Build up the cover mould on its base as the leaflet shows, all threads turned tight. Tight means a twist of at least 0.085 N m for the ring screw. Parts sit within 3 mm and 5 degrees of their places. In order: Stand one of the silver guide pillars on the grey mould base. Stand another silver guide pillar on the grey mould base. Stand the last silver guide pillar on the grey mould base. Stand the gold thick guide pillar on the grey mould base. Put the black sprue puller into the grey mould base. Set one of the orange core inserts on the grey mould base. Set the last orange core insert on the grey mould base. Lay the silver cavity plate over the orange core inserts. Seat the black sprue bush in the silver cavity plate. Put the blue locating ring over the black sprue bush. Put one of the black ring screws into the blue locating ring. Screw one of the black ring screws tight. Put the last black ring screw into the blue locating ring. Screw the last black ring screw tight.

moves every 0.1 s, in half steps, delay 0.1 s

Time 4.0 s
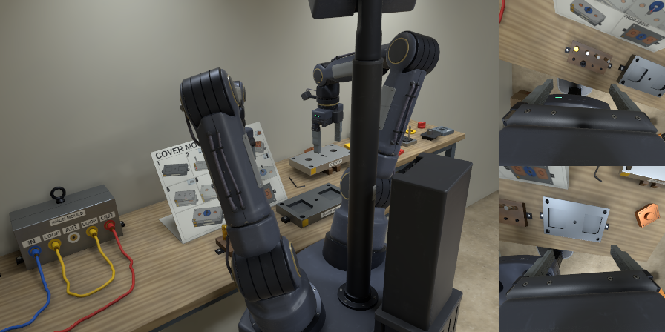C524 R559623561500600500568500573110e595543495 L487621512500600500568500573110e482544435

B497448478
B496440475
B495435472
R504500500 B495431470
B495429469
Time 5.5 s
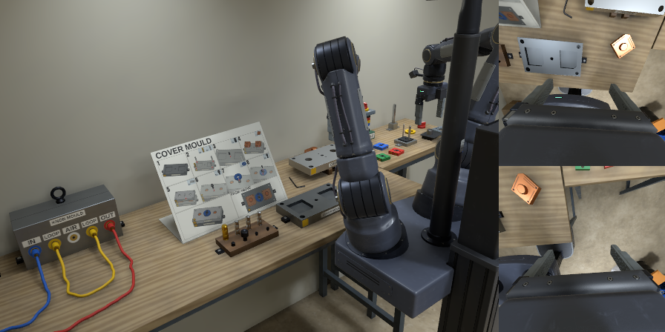C524 R657624607500600500584500554110e675543533 L575621577500600500584500554110e550544504

hold
hold
hold
hold
hold
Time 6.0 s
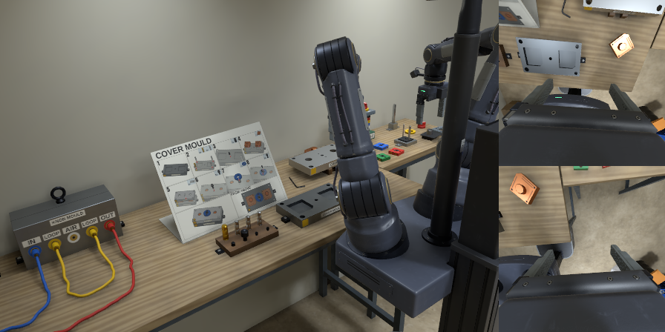C524 R658624607500600500584500554110e676543534 L576621577500600500584500554110e552544505

hold
hold
E513500
E539499
E575499
E608498
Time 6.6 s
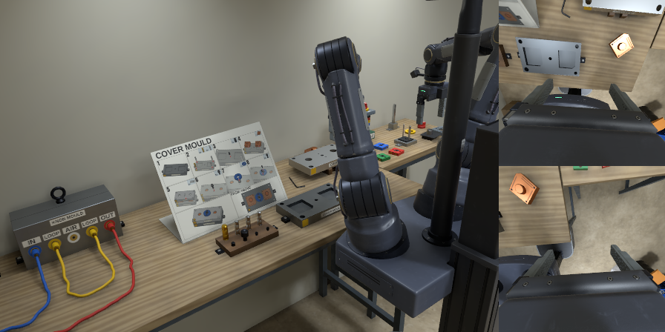C524 R658624607500600500584500554110e677543534 L576621577500600500584500554110e552544505

E632498
E641497
E633497
E610498
E574499
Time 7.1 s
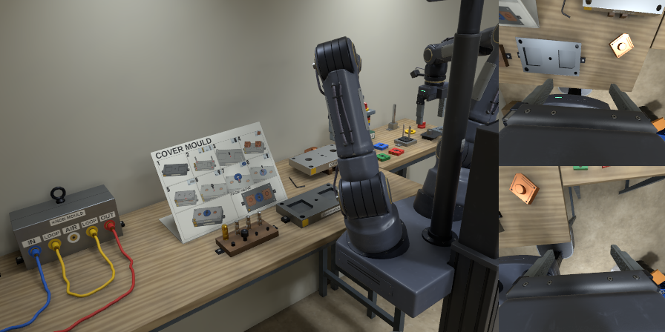C524 R658623607500600500584500554110e677543534 L576621577500600500584500554110e552544505

hold
hold
hold
hold
hold
hold
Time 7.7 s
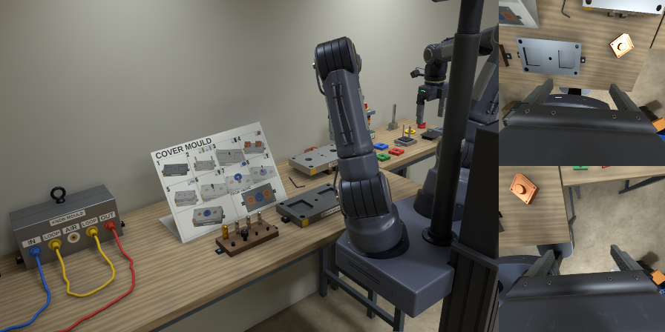C524 R658623607500600500584500554110e676543534 L576621577500600500584500554110e552544505

L482508487500500500460
L463516476500500500460
L437528460500500500460
L422534452500500500460
L414540447500500500460
L412540446500500500460
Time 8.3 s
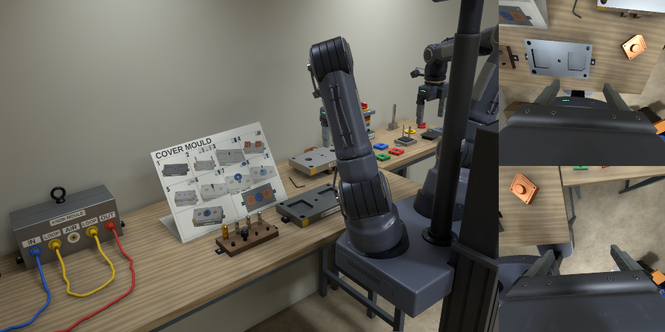C524 R658623607500600500584500554110e676543534 L565627571500600500584500554077e547543499

L412540446500500500462
L412540446
L412542446
L414540447
L411540448
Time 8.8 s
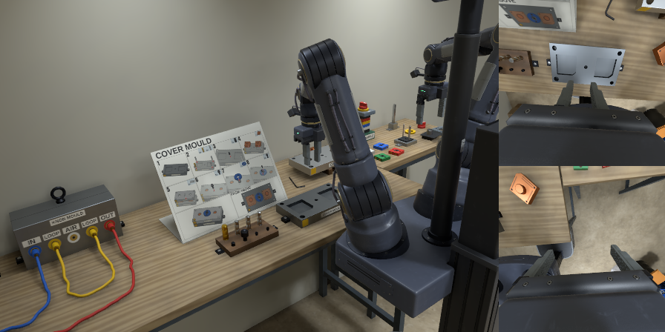C524 R658623607500600500584500554110e676543534 L542637558500600500584500554032e540543488

L414540447
L414540447502498501500
L414540447
L414540447
L417540450
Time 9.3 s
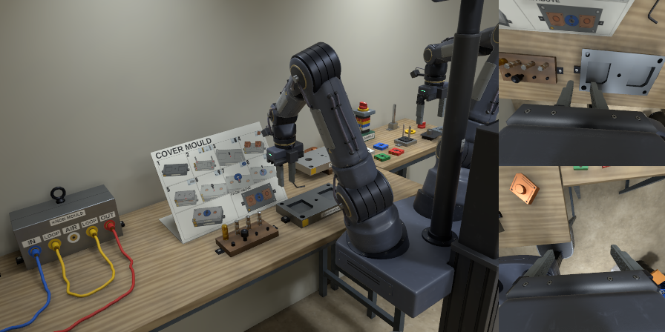C524 R658623607500600500584500554110e677543534 L520648545500600500584500554032e536544483

L418542451
L427544456
L445550466
L464556477
L485550490
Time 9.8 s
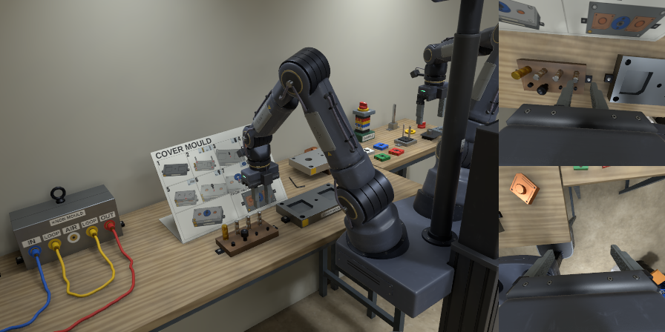C524 R657623607500600500584500554110e676543534 L500660534500600500584500554032e530547485

L495540496
L501522498
hold
hold
hold
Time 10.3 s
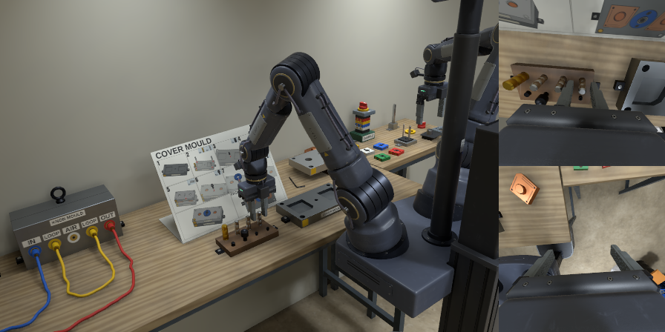C524 R657623607500600500584500554110e676543534 L498669532500600500584500554032e526550490

hold
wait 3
L501496498
hold
hold
hold
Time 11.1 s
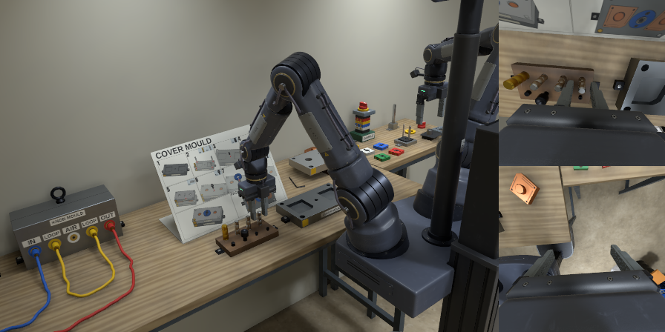C524 R658623607500600500584500554110e677543534 L498668532500600500584500554032e526550490

L500500497500500500468
hold
hold
L501498498
hold
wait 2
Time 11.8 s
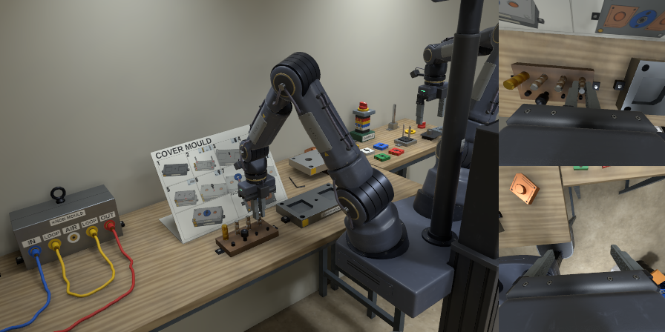C524 R657623607500600500584500554110e676543534 L498668532500600500584500554013e526550490

hold
L501488498
L501478498
L504460501
L512452508
L541456532
L570470557
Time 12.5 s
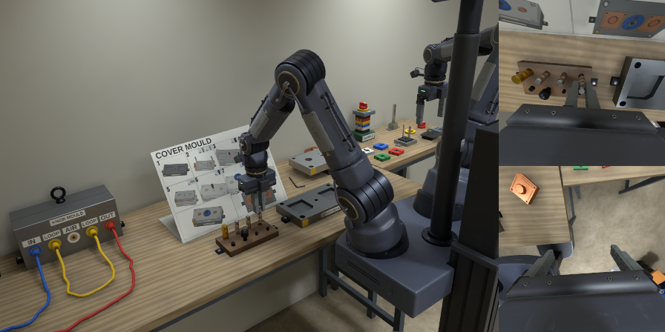C524 R658623607500600500584500554110e676543534 L499661533500600500584500554013e529547486

L587484571
L588492572
L590496574
L589496571
L591498572
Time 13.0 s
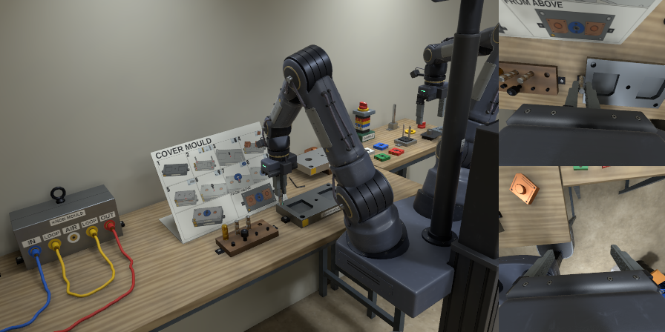C524 R658623607500600500584500554110e677543534 L519657550500600500584500554013e533547493

L590498574
L587496571
L590496574
L588496572
L588498572
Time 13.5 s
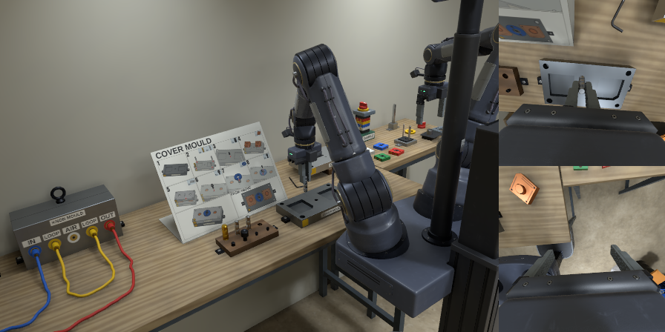C524 R658623607500600500584500554110e677543534 L542657569500600500584500554013e540549508

L583502569
L574508561
L552516541
L530520523
L510514506
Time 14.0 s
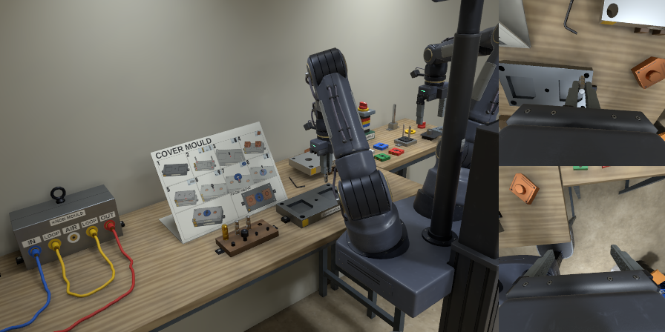C524 R658624607500600500584500554110e677543534 L561659585500600500584500554013e550554523

hold
hold
hold
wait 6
L497498497
hold
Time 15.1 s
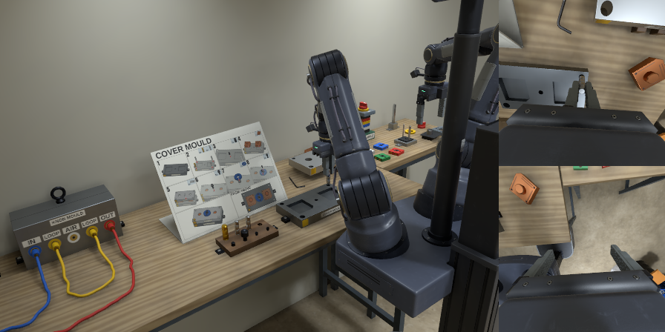C524 R658623607500600500584500554110e677543534 L563661587500600500584500554013e551555525

hold
hold
L500502497
L501506496500498500500
L501516496
L500526497
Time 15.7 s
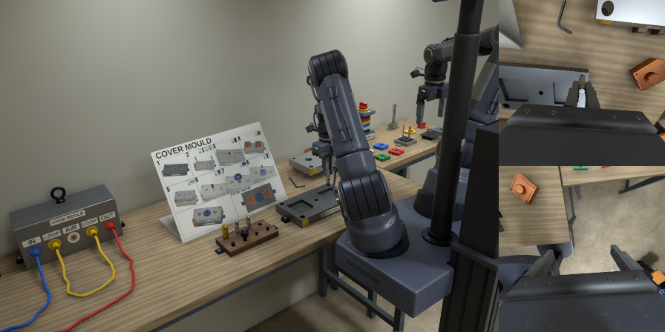C524 R658623607500600500584500554110e677543534 L562661586500600500584500555013e551555525

L498532499
L498532499
L500518497
hold
hold
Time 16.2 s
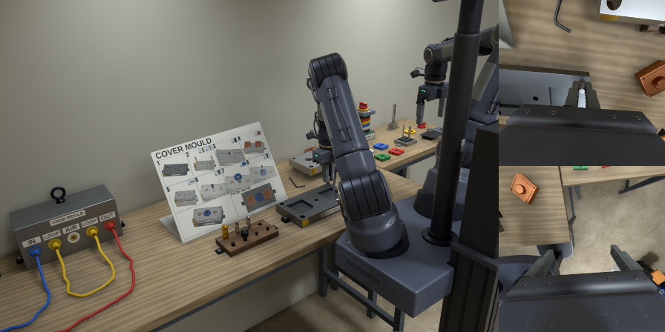C524 R658623607500600500584500554110e677543534 L562668587500600500584500555013e551557529

L500502497500500500514
hold
hold
hold
hold
L500498497
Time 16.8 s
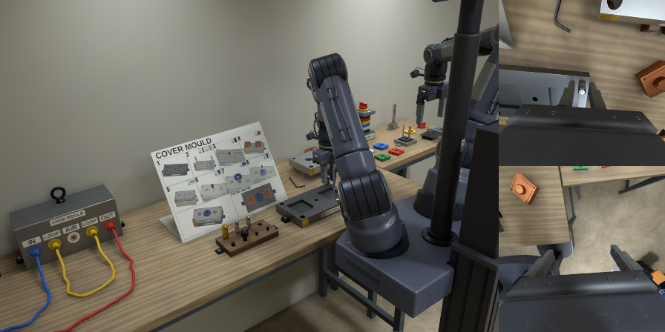C524 R658623607500600500584500554110e676543534 L562668586500600500584500555027e551558529

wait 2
L500476497
L497452495500500500505
L482430484
L462428468
L439446448
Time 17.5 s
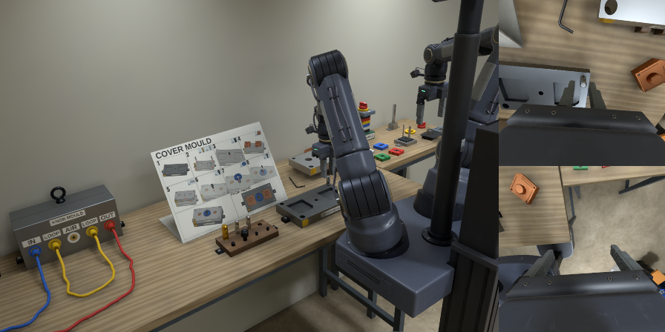C524 R658624607500600500584500554110e677543534 L561660585500600500584500555027e550554524

L424472435
L416490429
L416496429
L413498426
L415498427
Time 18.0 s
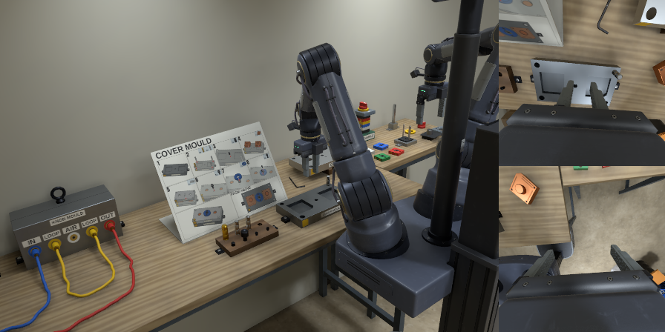C524 R658623607500600500584500554110e676543534 L543653570500600500584500555032e541548507

L413500429
L415500430
L416500429
L418498427500502500500
L416498429
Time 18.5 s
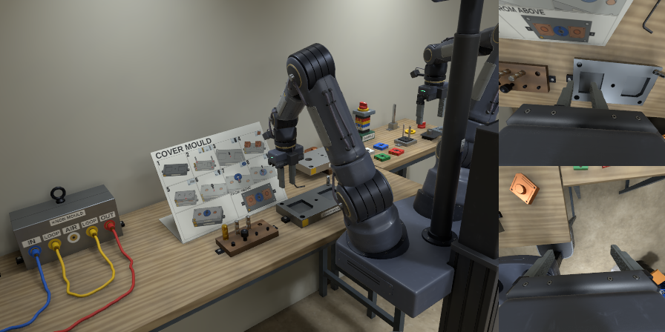C524 R658623607500600500584500554110e676543534 L521653552500600500584500555032e535546492

L416500429
L416502429
L418506430
L427516438
L438530447
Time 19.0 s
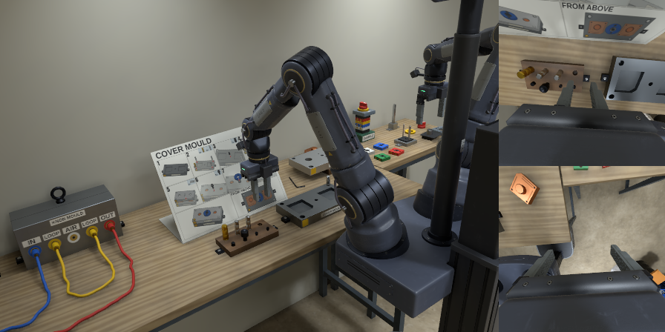C524 R658623607500600500584500554110e676543534 L499653535501600500584499554032e531546482

L459548465
L477560481
L492556491
L500540497
L503522500
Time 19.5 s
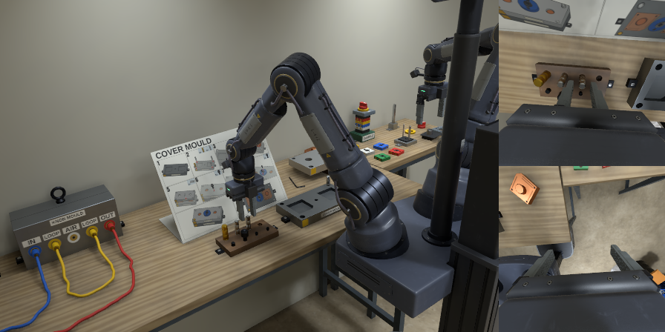C524 R657623607500600500584500554110e676543534 L489665526501600500584500554032e525550486

hold
hold
hold
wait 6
L503498500500500500468
hold
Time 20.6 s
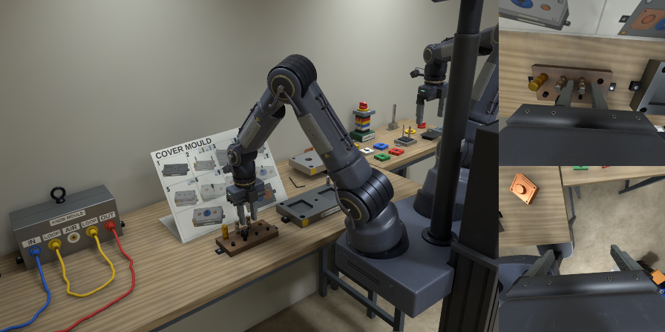C524 R657623607500600500584500554110e677543534 L490668527500600500584500554032e524550488

hold
hold
hold
hold
hold
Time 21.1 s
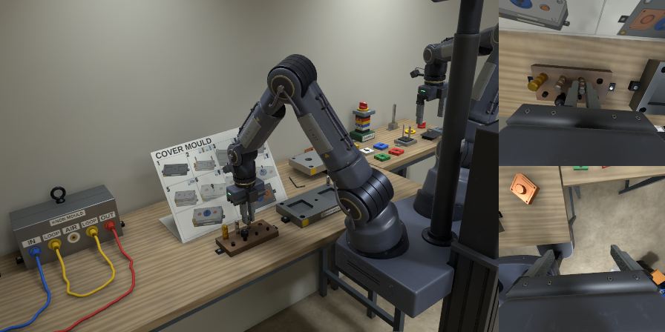C524 R657623607500600500584500554110e676543534 L490668527500600500584500554013e524550488

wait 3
L501490498
L501478498
L501464498
L506456505
L528456529
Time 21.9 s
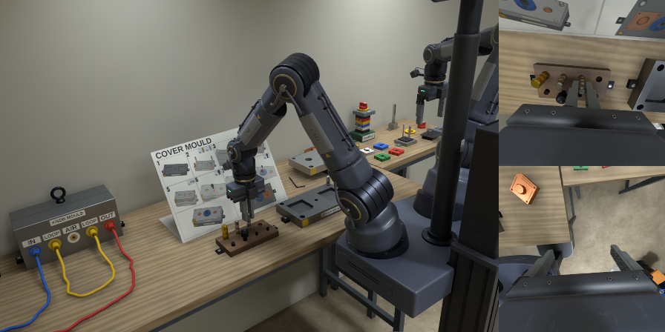C524 R657623607500600500584500554110e676543534 L490665527500600500584500554013e525549486

L553466555
L567478570
L571488574
L571494574
L571496577
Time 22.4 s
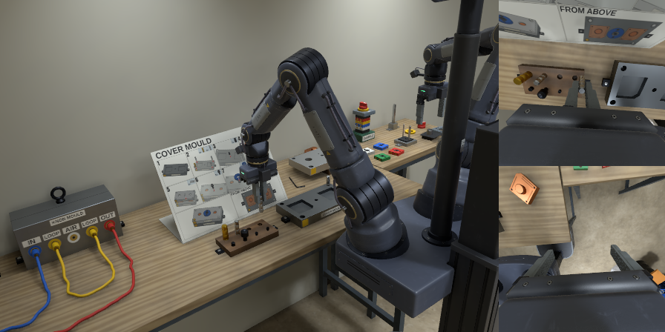C524 R658623607500600500584500554110e677543534 L502657540500600500584500554013e530547488

L567500570
L559506561
L540514539
L522520521
L508514506
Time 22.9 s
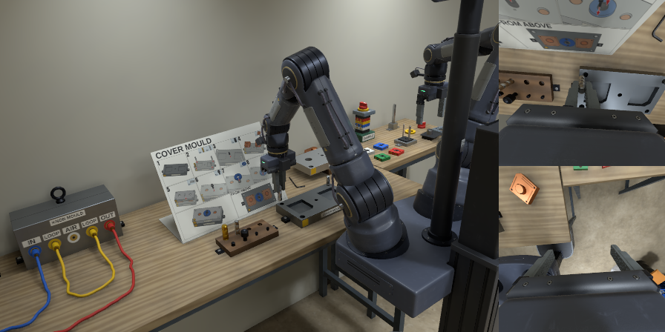C524 R658623607500600500584500554110e677543534 L517658557500600500584500554013e533548499

hold
hold
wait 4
L500502497
L500506497500498500500
L500518497
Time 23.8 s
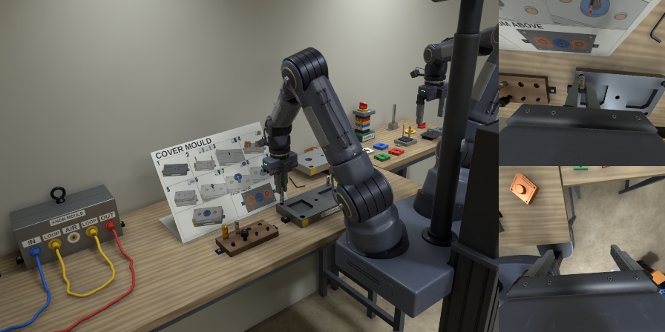C524 R658623607500600500584500554110e677543534 L518661558500600500584500554013e532549501

L500526497
L500532497
L501530498
L501518498
L500506497
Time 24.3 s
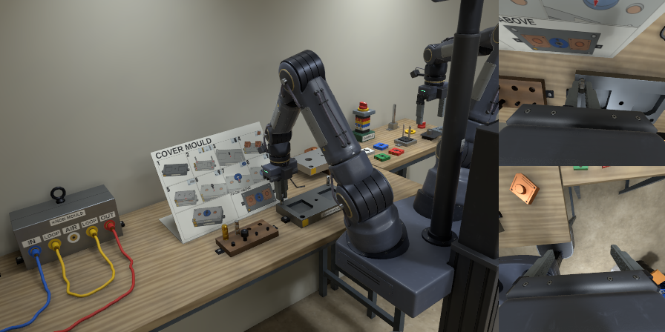C524 R658623607500600500584500554110e677543534 L518667558500600500584500555013e531551506

hold
hold
L500502497499500502514
hold
hold
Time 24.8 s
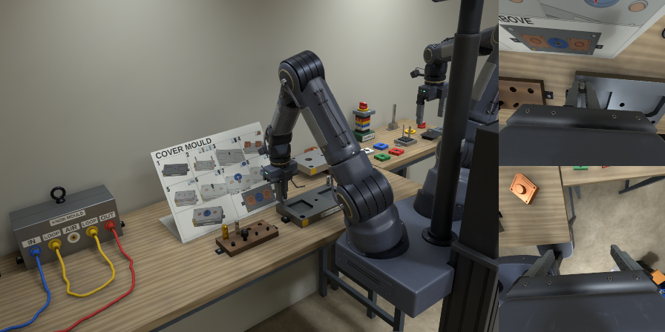C524 R658623607500600500584500554110e677543534 L518668558500600500584500555013e531552506

hold
hold
hold
hold
hold
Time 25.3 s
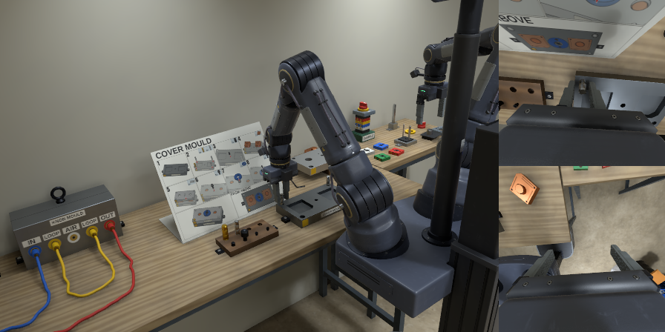C524 R658623607500600500584500554110e676543534 L518668557500600499584501555027e531552506

L500498500
hold
hold
hold
hold
hold
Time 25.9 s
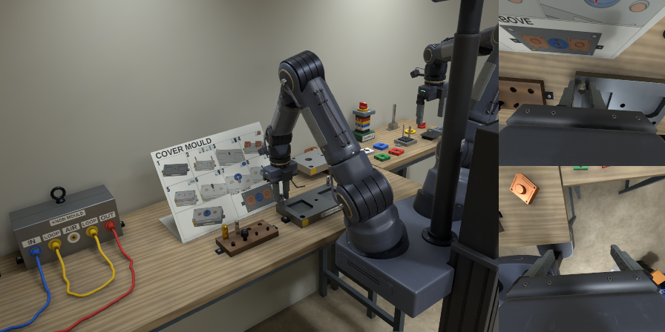C524 R658623607500600500584500554110e676543534 L518668558500600500584501555027e531552507

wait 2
L501494498
L501476498
L497452495501500498505
L481434479
L461428459500500500500
L440448438
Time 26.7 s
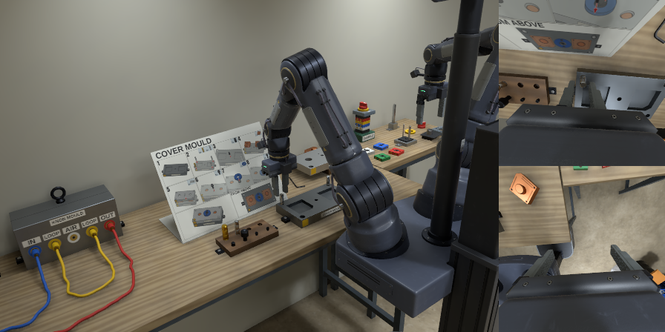C524 R658623607500600500584500554110e676543534 L517660556500600500584500555027e532549500

L429474426
L420492418
L421498420
L421500420
L423504421
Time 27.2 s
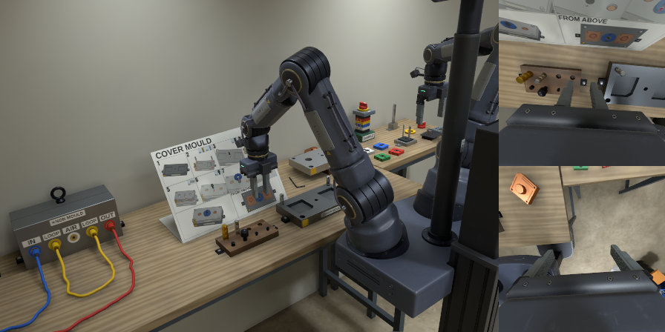C524 R658623607500600500584500554110e676543534 L499653539500600500584500555032e530547485

L429514426
L437528436
L460548458
L478562476
L493558489
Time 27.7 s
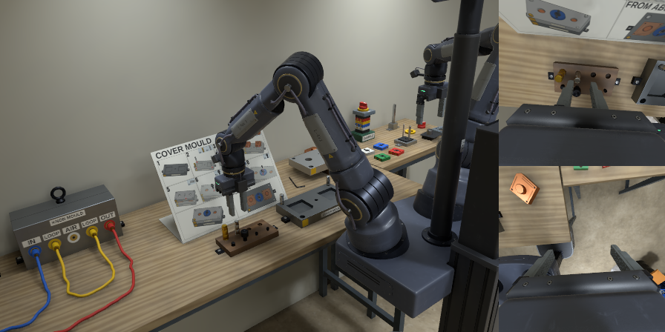C524 R657623606500600500584500554110e677543534 L482659522500600500584500555032e526549483

L498544496
L501522498
hold
L501498498
hold
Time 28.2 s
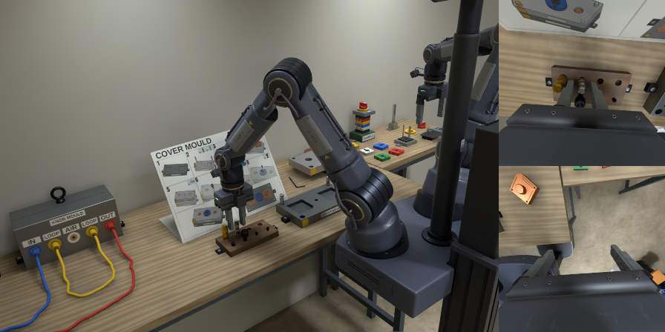C524 R657623607500600500584500554110e677543534 L481668521500600500584500555032e521552487

hold
L501500498500500500468
hold
L501498498
hold
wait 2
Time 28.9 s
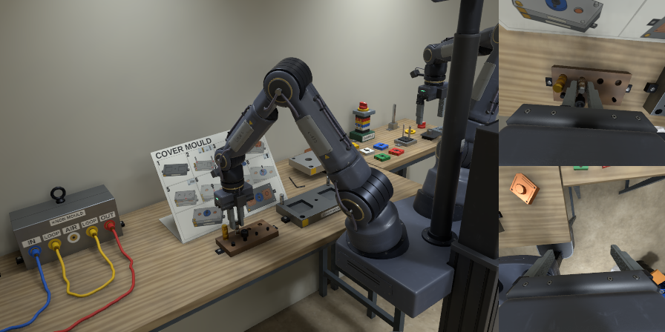C524 R657623607500600500584500554110e677543534 L481668521500600500584500555014e521552487

hold
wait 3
L501490498
L501478498
L504460501
L515450505
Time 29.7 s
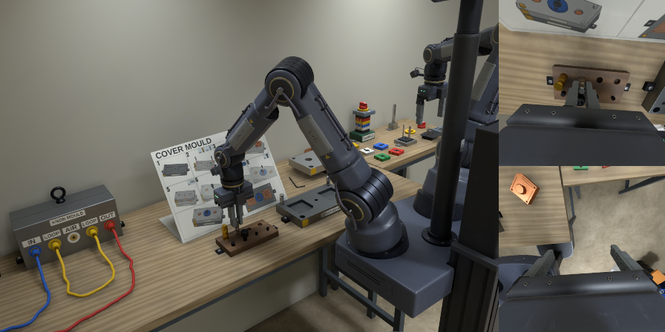C524 R657623607500600500584500554110e676543534 L481666521500600500584500555013e522551486

L547458519
L579472533
L600484543
L604490544
L607496547
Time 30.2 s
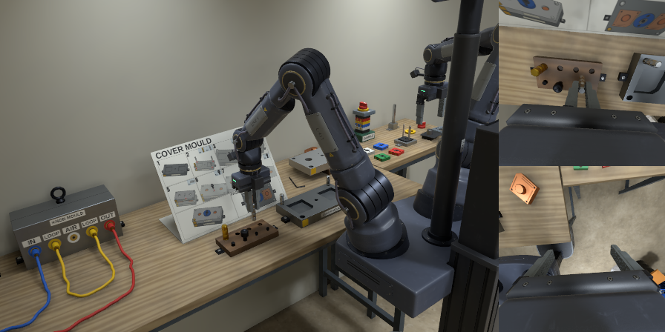C524 R658623607500600500584500554110e677543534 L497658528500600500584501555013e530547481

L604498544
L606498545
L604496544
L604496544
L606496543
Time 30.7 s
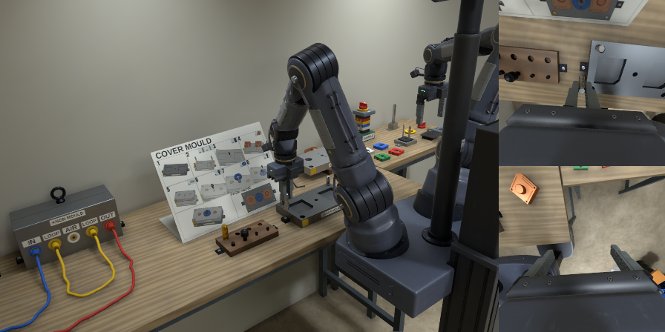C524 R658623607500600500584500554110e677543534 L524657540500600499584501555013e535545484

L604496544
L604498544e532498546
L604498544e537498550
L606496545
L603496546
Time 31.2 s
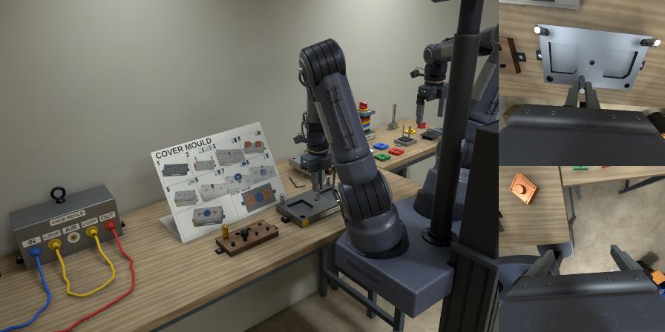C524 R658623607500600500584500554110e677543534 L550657552500600499584501555013e542544495

L601498544
L595502539
L587508537
L562516526
L534520513
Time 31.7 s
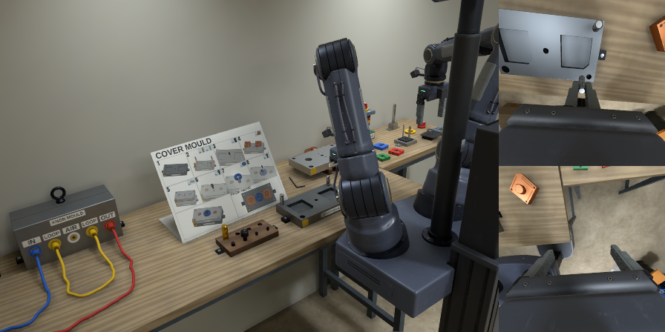C524 R658624607500600500584500554110e676543534 L575658563500600499584501555013e553546509

L513514503
hold
hold
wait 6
L498498496
hold
